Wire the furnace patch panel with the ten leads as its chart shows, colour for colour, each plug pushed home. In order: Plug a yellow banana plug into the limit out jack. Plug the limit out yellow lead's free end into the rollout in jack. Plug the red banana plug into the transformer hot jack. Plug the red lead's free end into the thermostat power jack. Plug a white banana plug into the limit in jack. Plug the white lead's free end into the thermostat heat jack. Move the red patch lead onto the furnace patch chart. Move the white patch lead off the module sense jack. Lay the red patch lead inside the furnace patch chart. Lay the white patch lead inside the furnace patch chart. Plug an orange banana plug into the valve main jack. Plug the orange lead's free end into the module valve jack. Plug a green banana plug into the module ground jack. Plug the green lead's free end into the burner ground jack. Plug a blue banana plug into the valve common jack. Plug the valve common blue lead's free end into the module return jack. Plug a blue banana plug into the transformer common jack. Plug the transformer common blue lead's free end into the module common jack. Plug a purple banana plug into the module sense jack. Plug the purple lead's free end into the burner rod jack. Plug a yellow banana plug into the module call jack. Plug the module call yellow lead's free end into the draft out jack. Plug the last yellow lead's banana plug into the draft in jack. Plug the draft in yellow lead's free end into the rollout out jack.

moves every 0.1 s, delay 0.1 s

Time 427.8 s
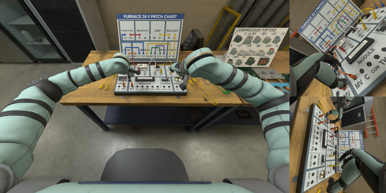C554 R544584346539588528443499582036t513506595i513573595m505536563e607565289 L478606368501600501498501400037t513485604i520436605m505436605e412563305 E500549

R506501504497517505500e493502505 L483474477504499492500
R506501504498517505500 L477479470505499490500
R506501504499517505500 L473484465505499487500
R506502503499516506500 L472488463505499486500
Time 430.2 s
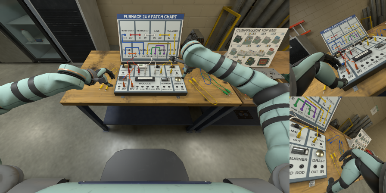C554 R560593356500600499567501574036t513506595i513573595m505536563e603560294 L458589342535592516504516401037t513485604i520436605m505436605e377557277 E500549

hold
hold
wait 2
L501498499
L502498499
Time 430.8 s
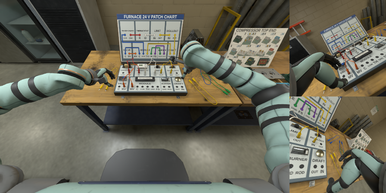C554 R560593356500600499567501574036t513506595i513573595m505536563e603561293 L458589342535592516504516401037t513485604i520436605m505436605e377557277 E500549

hold
hold
hold
B502498498
B508491490
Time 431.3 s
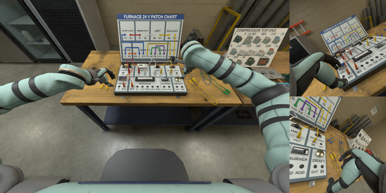C554 R560593356500600499567501574036t513506595i513573595m505536563e603561293 L458589342535592516504516401037t513485604i520436605m505436605e377557278 E500549

B516482480
B525473471
B531466462
B536460456
